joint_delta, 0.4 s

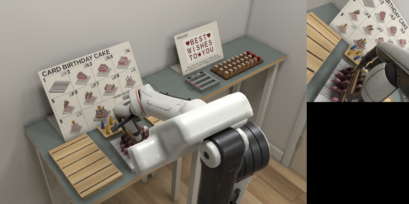R joints 8 -12 129 -16 29 -11, 540 -76 104, 0 -17 -99, 100 -3 0, 52, tips 21 17 177, 22 116 178, 9 64 89, -15 61 80, -31 59 72. Torso joints 349. Base. Camera -234 387 973, 63 -46 -62, -59 -81 0

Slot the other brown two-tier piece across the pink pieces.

R500508509499480512485t501509500i501491500m500499501r500500500l501500500 B500500500
